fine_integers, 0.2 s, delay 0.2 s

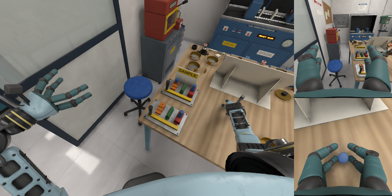R 413 -681 34, 36 -62 -70, -87 -50 0, 21, tips 19 -19 130, 19 18 130, -19 21 131, -19 -20 131. L 448 157 451, 73 -68 -7, -68 -73 -2, 112, tips 19 66 131, 19 -66 131, -19 -66 131, -19 66 131. Base. Camera 123 -19 749, 57 -14 -81, -24 -97 0
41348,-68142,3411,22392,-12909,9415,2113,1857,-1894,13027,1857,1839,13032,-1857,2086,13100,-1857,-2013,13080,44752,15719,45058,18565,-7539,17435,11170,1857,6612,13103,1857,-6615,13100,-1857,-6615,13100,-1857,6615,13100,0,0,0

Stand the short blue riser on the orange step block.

41383,-68142,3980,22392,-12906,9417,1014,1857,-1457,12903,1857,1161,12797,-1857,1284,12906,-1857,-1149,12813,44771,15714,45048,18580,-7544,17424,11170,1857,6612,13103,1857,-6616,13100,-1857,-6616,13100,-1857,6616,13100,-4,7,-1
